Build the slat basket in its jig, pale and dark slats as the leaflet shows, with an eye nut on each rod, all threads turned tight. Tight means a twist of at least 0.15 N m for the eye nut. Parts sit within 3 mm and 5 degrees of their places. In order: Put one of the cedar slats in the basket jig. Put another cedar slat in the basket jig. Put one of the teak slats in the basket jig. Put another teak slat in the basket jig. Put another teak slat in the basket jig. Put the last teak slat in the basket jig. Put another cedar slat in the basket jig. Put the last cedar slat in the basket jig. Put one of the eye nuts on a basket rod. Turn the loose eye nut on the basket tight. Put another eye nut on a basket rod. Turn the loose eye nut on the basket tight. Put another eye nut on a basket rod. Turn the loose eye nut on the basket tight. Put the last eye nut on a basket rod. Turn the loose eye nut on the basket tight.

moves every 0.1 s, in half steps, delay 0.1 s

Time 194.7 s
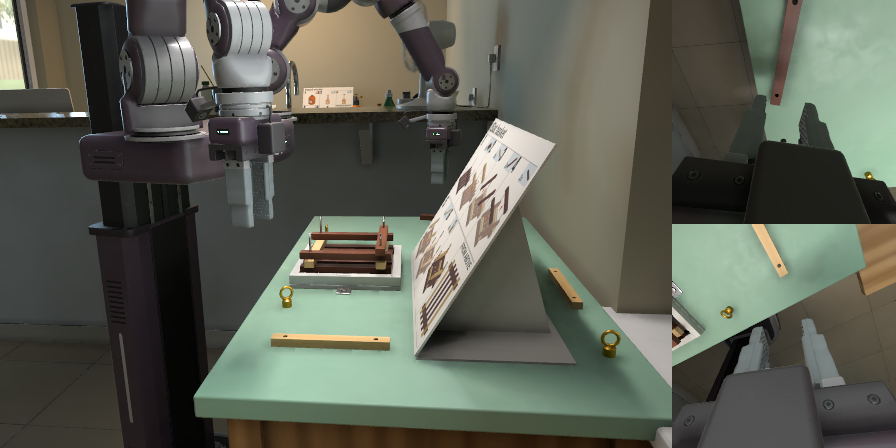C514 R471544426500600500457500410035e449428456 L562561583500600499462499407036e518449579

L498498498
hold
hold
L500502500
L508522498
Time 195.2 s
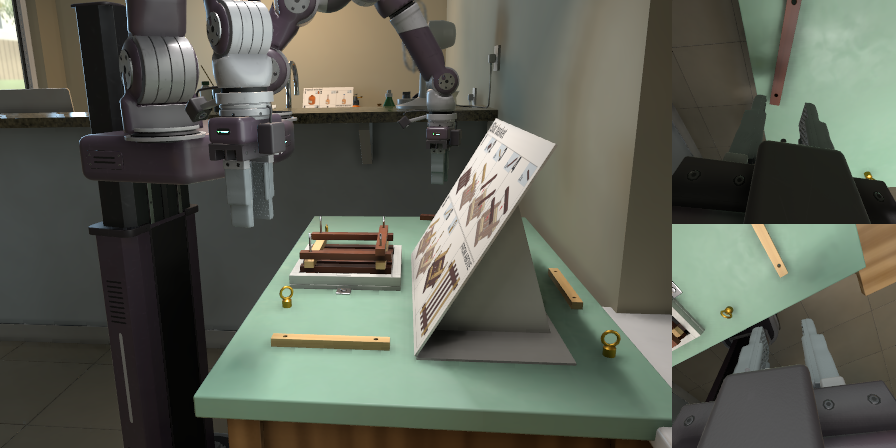C514 R471544426500600500457500410035e449428456 L562561583500600499462499407036e518449579

L516544497
L522556497
L522560497500502500500
L518558496
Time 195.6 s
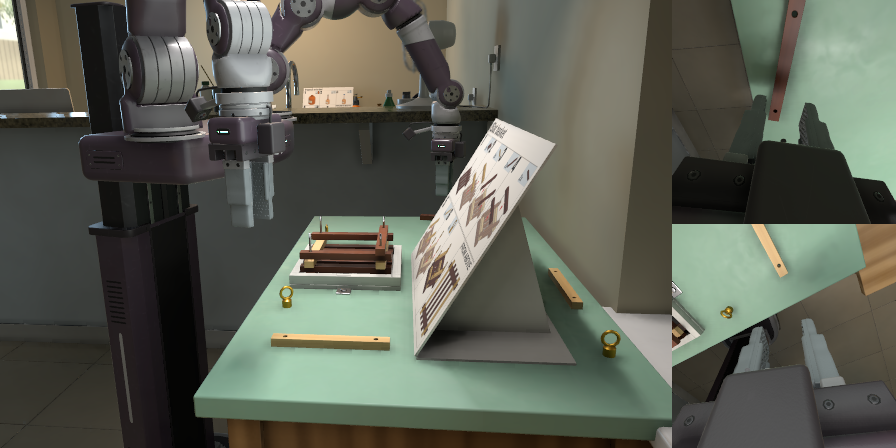C514 R471544426500600500457500410035e449428456 L566571582499600499462499408036e525460579

L512552497
L506542499
L502530500
L500516500
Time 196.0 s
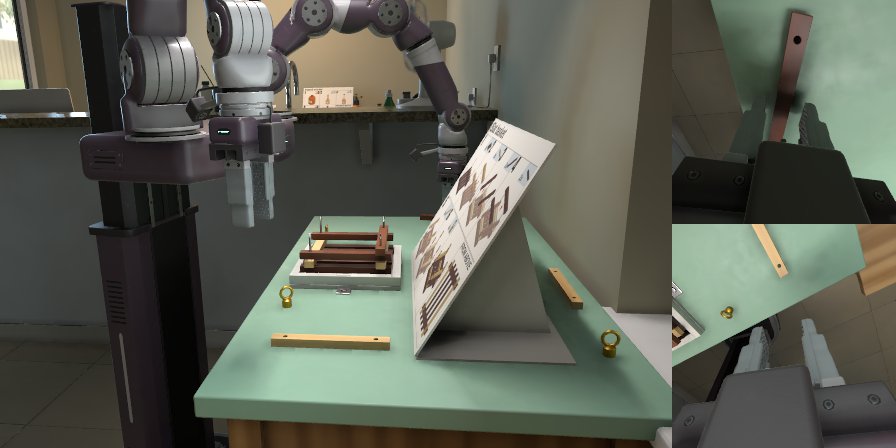C514 R471544426500600500457500410035e449428456 L569582581499600499461499408036e529468579

hold
hold
hold
L498498500500500500464
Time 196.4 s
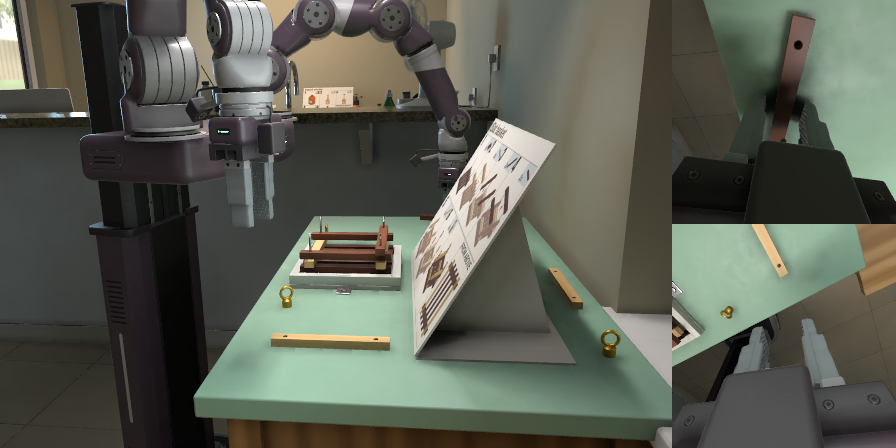C514 R471544426500600500457500410035e449428456 L569583581500600499461499408036e529469579

hold
hold
hold
L498482500
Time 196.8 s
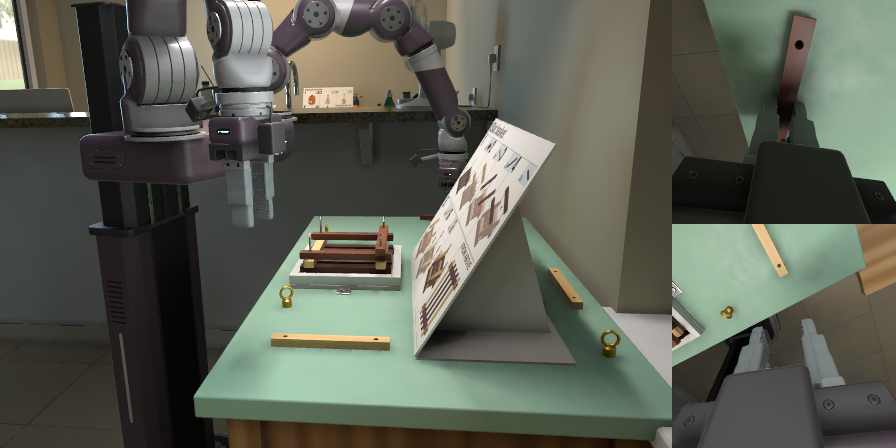C514 R471544426500600500457500410035e449428456 L569583581499600499461499408015e529469579

L498452500
L493428495500506500500
L485412485500516500500
L471412469500526500500
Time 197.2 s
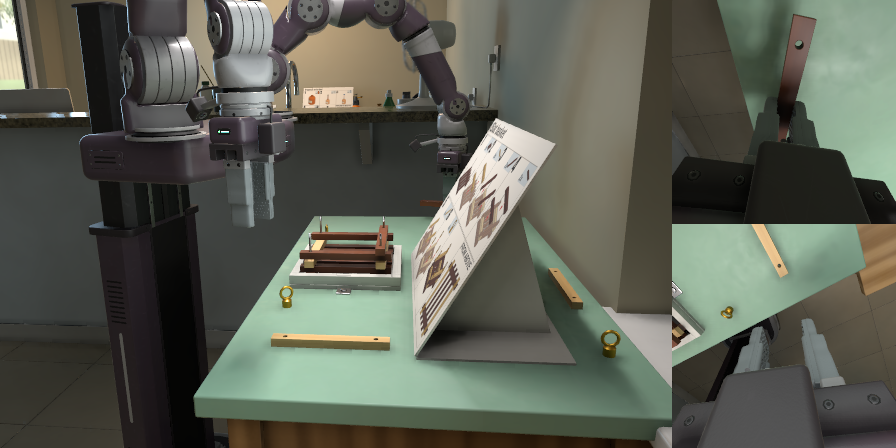C514 R471544426500600500457500410035e449428456 L567569580501600500456500410015e524457577

L455428450500530502500
L442452437500532502500
L433474426498532502500
L428490423498534502500
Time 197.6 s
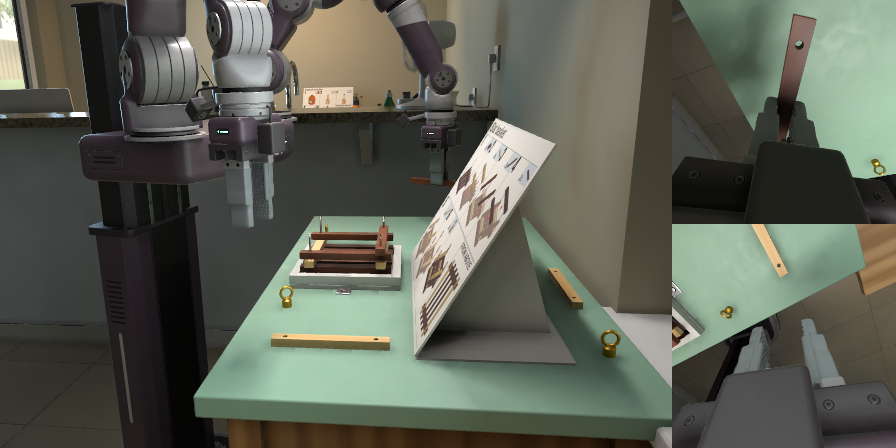C514 R471544426500600500457500410035e449428456 L556558566501600500436501423015e514445570

L428496423498534502500
L428498423498534502500
L428500423498532502500
L428500423498532502500
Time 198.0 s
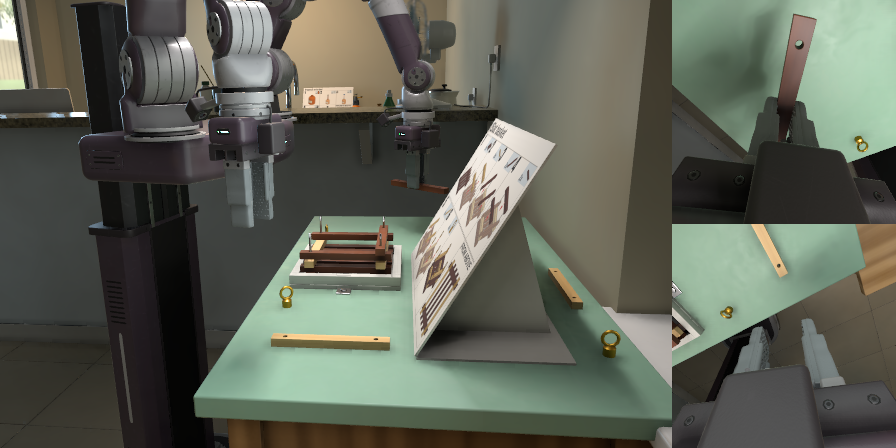C514 R471544426500600500457500410035e449428456 L542558551500600501421501439015e508441562

L428500423498534502500
L430498423498534500500
L428498423498532500500
L428500423498532502500
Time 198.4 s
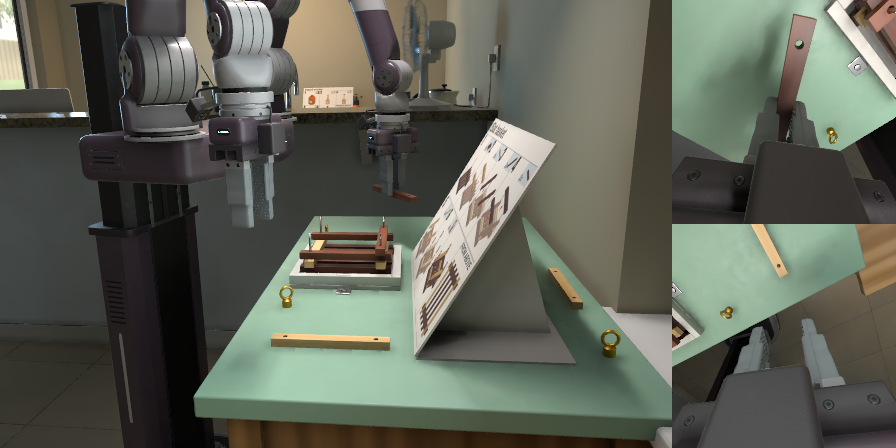C514 R471544426500600500457500410035e449428456 L525558532501600501407501463015e497439549

L431500425498534502500
L429500425498534502500
L428500423498532502500
L431498425497532503500
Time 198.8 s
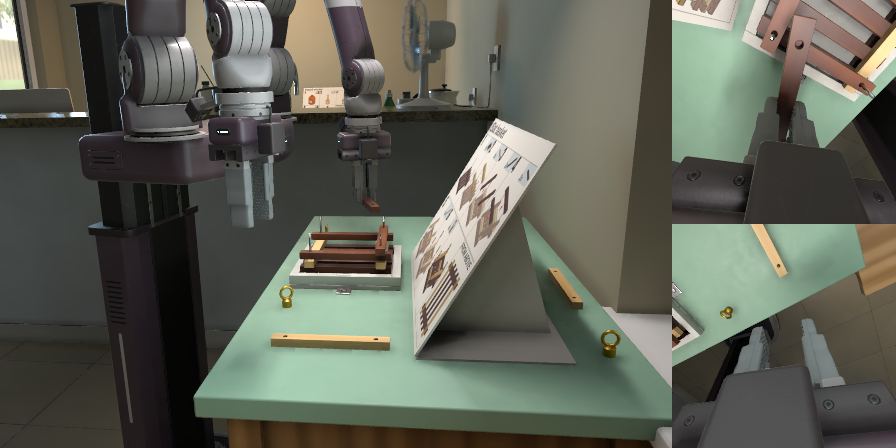C514 R471544426500600500457500410035e449428456 L511558517501600501401501484015e491439542

L436498428497532503500
L442500437498528502500
L450500447498522502500
L460500457498518500500
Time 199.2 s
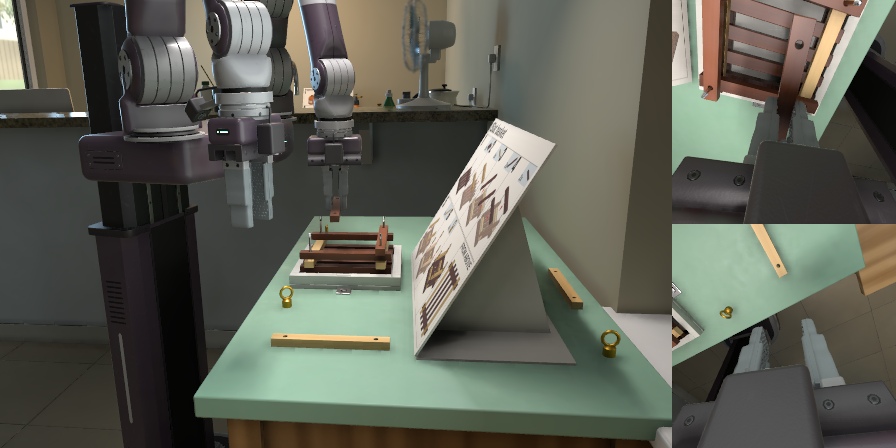C514 R471544426500600500457500410035e449428456 L498558502500600501400500506015e482440533

L471498467498514500500
L480498482498510502500
hold
L498500500
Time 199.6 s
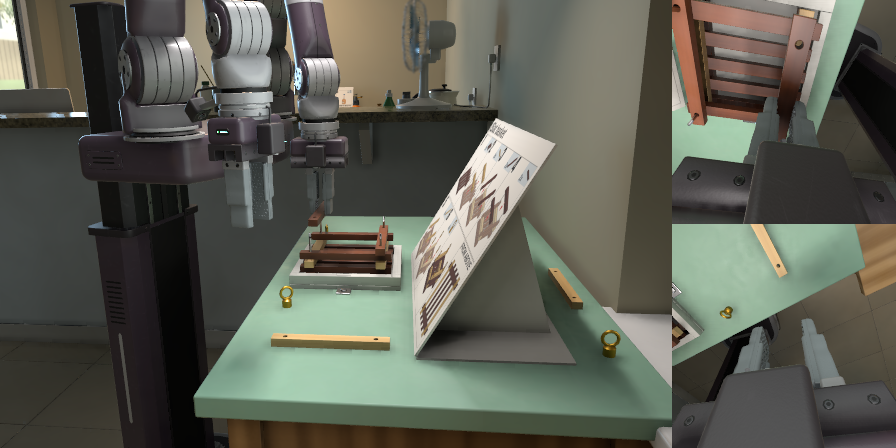C514 R471544426500600500457500410035e449428456 L492558495500600500401500516015e478441529

hold
hold
hold
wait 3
L498500502500498498500
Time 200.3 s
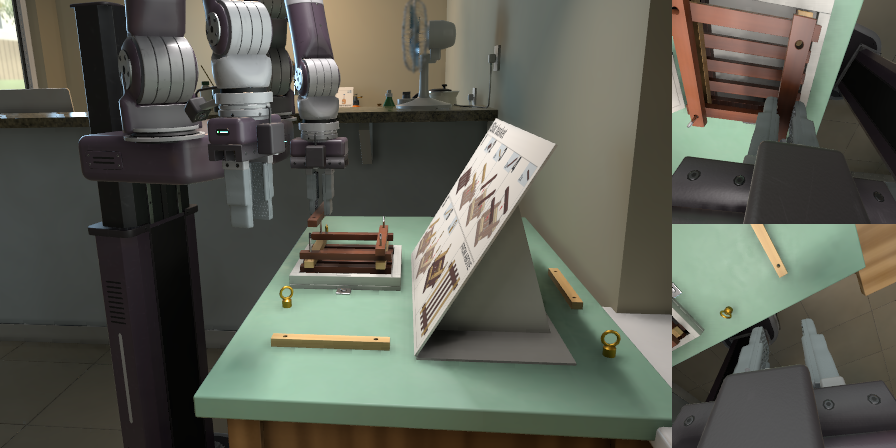C514 R471544426500600500457500410035e449428456 L492558495499600500401499516015e479441529

L495502503500494498500
L492502502
L492502502
L492502502
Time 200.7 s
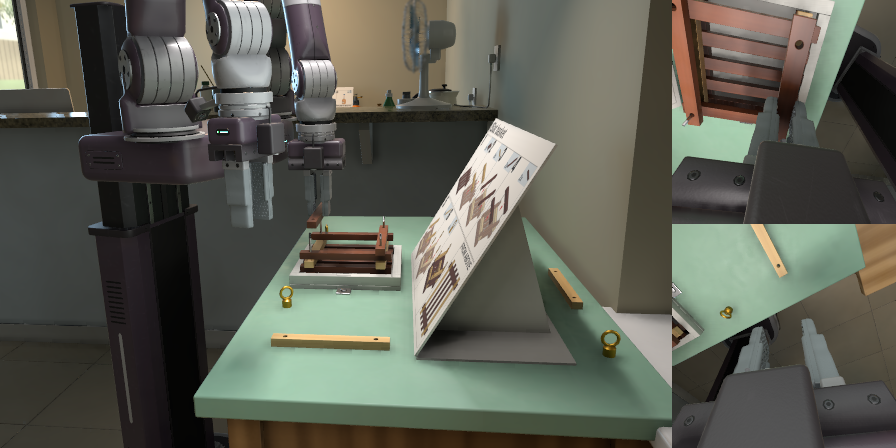C514 R471544426500600500457500410035e449428456 L491558495500600500401500513015e478441529

L492502502
L492504502
L497506503
L498508502
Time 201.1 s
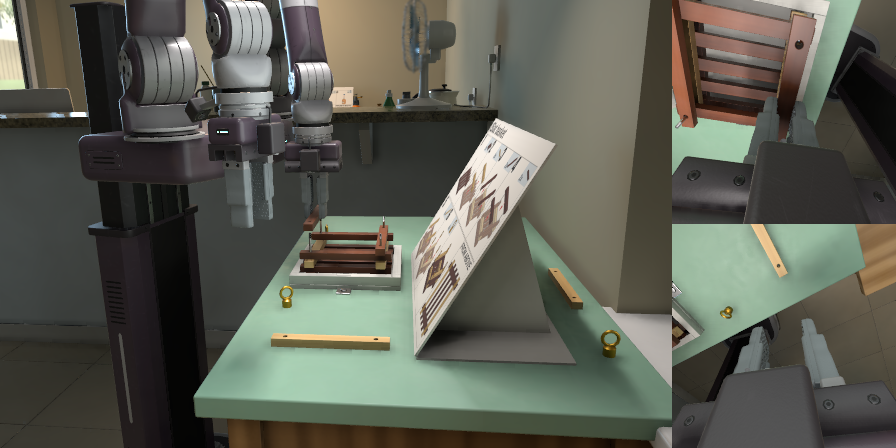C514 R471544426500600500457500410035e449428456 L489560495500600500401500513015e477442528

L498510502
L498510502
L500508502
L500508502
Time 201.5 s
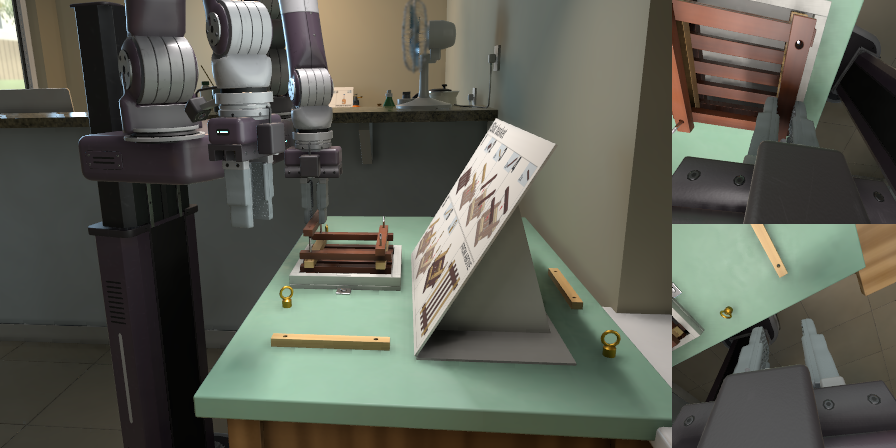C514 R471544426500600500457500410035e449428456 L489562495500600500401500513015e478443527

L498510502
L498508502
L498508502
L498508502
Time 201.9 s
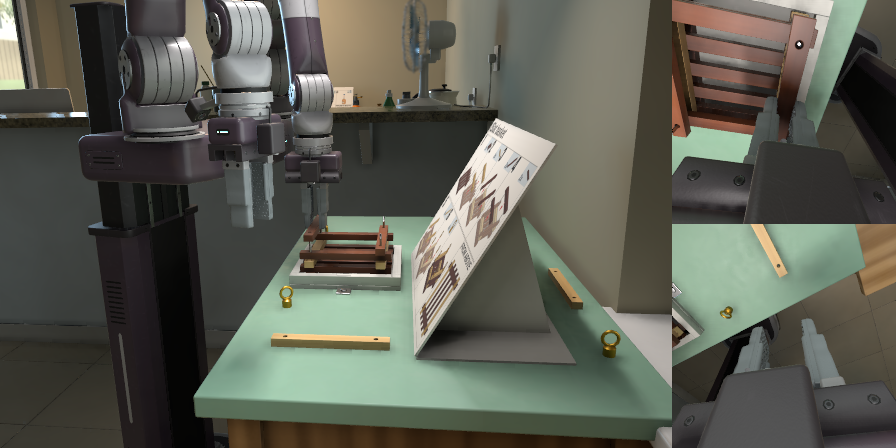C514 R471544426500600500457500410035e449428456 L489565495500600500401500513015e478445525

L500508502
L500508502
L498510502
L498510502
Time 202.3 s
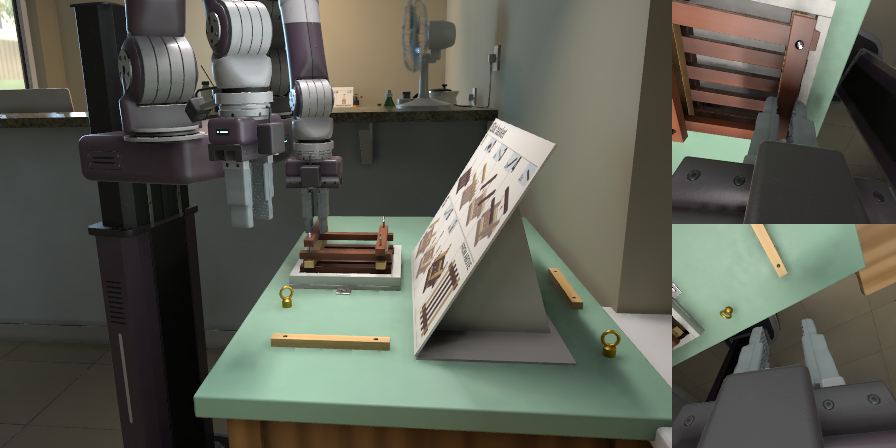C514 R471544426500600500457500410035e449428456 L490566495500600500401500513015e479447525

L498508502
L498508502
L498510502
L499510504
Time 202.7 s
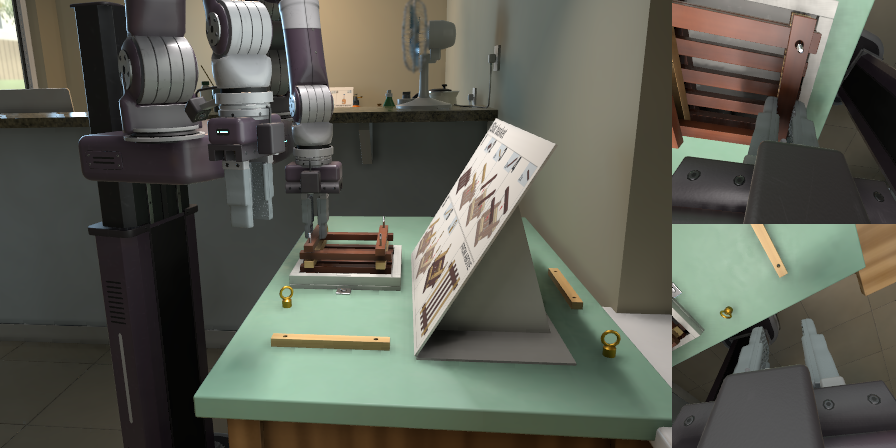C514 R471544426500600500457500410035e449428456 L489569495500600500401500513015e479448523

L500508502
L498498502
hold
hold
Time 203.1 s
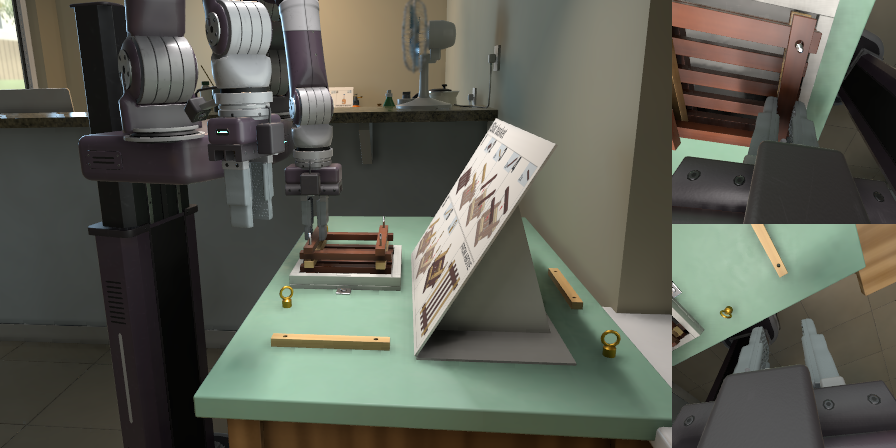C514 R471544426500600500457500410035e449428456 L489569495500600500401500513015e479449523

hold
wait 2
L500498502500500500521
hold
hold
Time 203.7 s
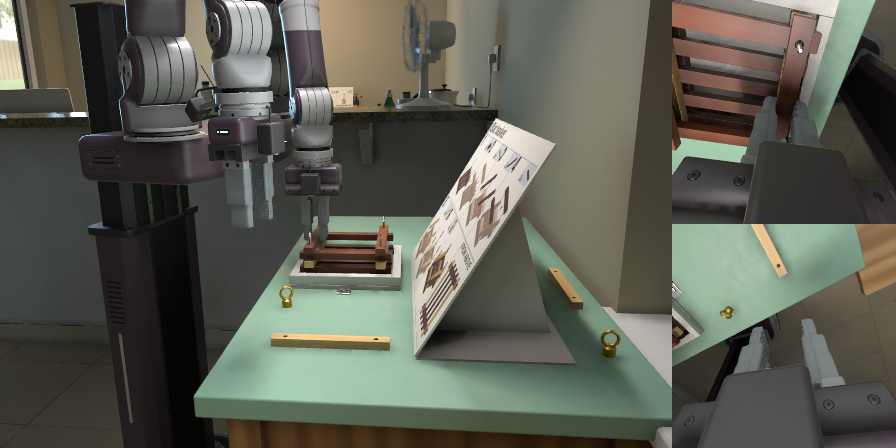C514 R471544426500600500457500410035e449428456 L489569495500600500401500513033e479449523

hold
R504504501500498500500 L498490502
R518520496500488500500 L498464502
R532536489500480500500 L501438506500496500500
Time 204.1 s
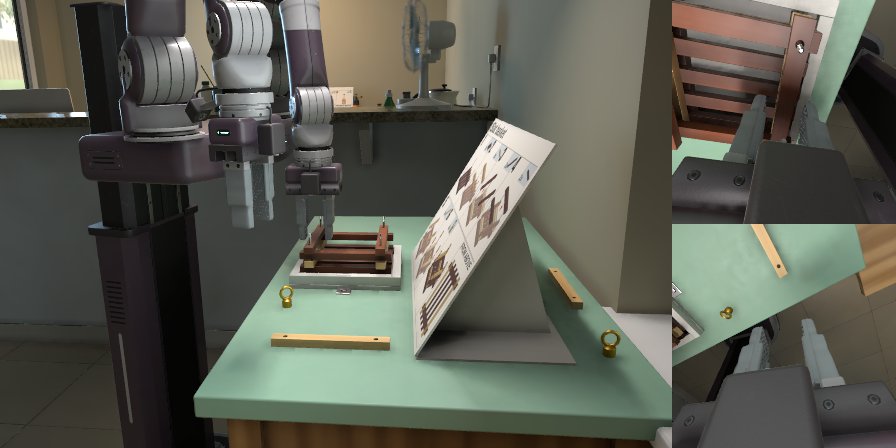C514 R472545426500600500459500409035e451429454 L489568495500600500401500513036e478446525

R540546487500474500500 L507420515500488500500
R542548487498474498500 L512416528500480502500
R539542490498476498500 L519428549500470502500
R533534491498480498500 L525446568502466500500
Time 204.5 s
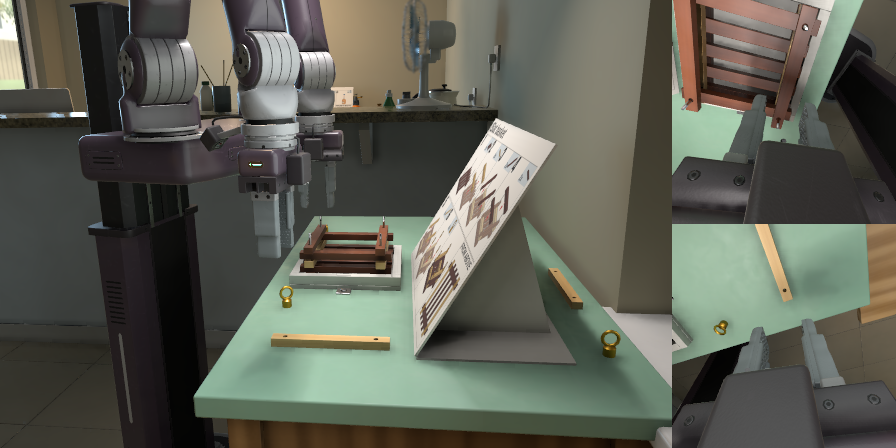C514 R480556422500600500476500403035e460438447 L492551499500600499400500502036e477434538

R523526493500484498500 L531466579502464500500
R516516497500490498500 L533482587502464500500
R508506498 L533492589502462500500
L533498589502462500500
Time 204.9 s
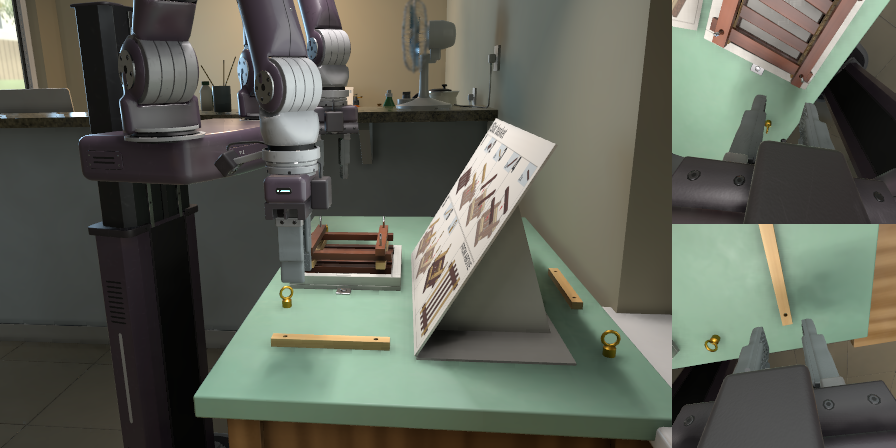C514 R485561421500600501486500401035e464442445 L499544517500600499403499475036e478429550

L534500591502464500500
R498498502e498500500 L536500591502464500500e518488535
L536500591502464500500e517492533
Re498500500 L535500589502464500500e521490532
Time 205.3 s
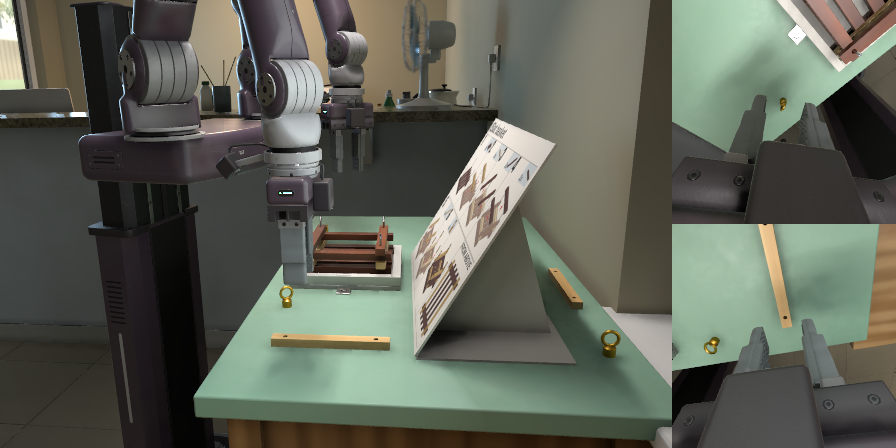C514 R485561421500600500486500401035e464442445 L506544533499600499412499452036e480427557

L535498589504462499500
L533498589504462499500
L536500591503464497500
L535500589503464497500
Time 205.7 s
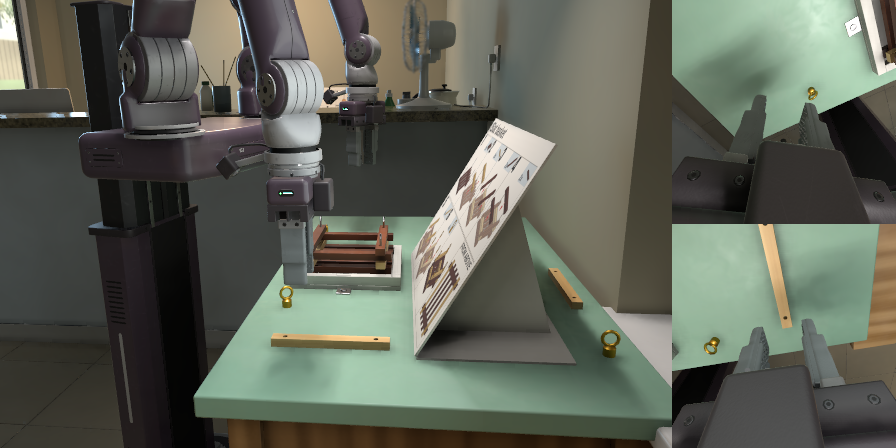C514 R485561421500600500486500401035e464442445 L516544555499600498432498427036e486426567

L535500587502464500500
L532500581502466500500
L528500572504472499500
L521500561504476499500
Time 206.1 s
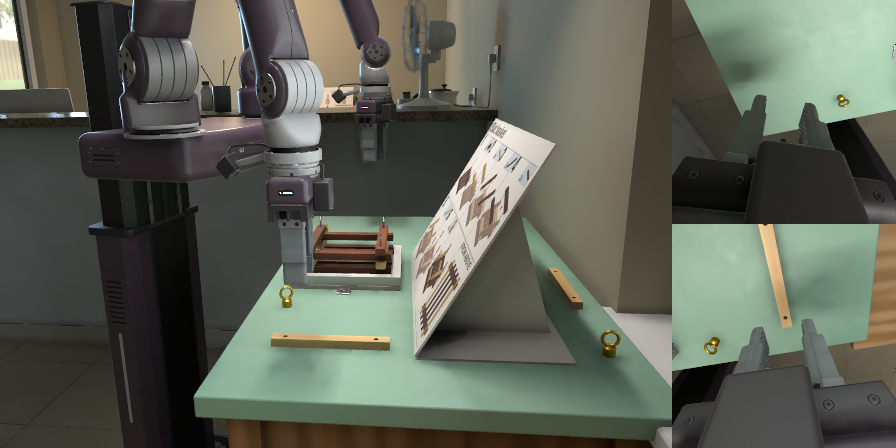C514 R485561421500600500486500401035e464442445 L523544571499600498450498413036e489426573

L516498546504482499500
L511498530502488500500
R498498500500498500500 L506498517502494500500
hold
